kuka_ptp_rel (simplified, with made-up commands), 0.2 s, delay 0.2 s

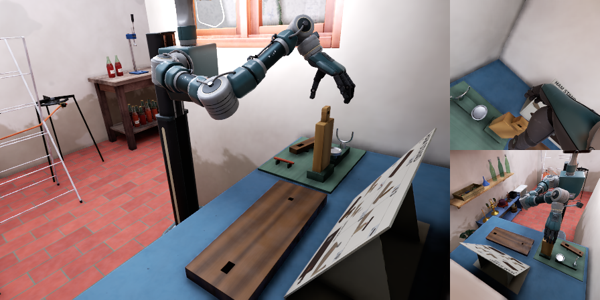R joints 80 25 -56 92 48 -99 52, 628 -44 283, 0 0 -100, 100 -3 0, 93, tips 15 -7 124, 21 100 125, 4 101 125, -12 101 122, -28 101 104. Torso joints 647. Camera 814 -946 525, -50 76 -42, 85 52 -7

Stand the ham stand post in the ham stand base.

PTP_REL {A1 -0.20, A2 0.59, A3 0.27, A4 0.22, A5 -0.15, A6 -0.62, A7 0.80}
GRIP(70.7)
SET_thumb({thumb_x 0.0, thumb_y 10.2, thumb_z 1.0})
SET_index({index_x -0.1, index_y -5.6, index_z 0.5})
SET_middle({middle_x 0.1, middle_y -1.4, middle_z 0.0})
SET_little({little_x -0.2, little_y -0.9, little_z 0.5})
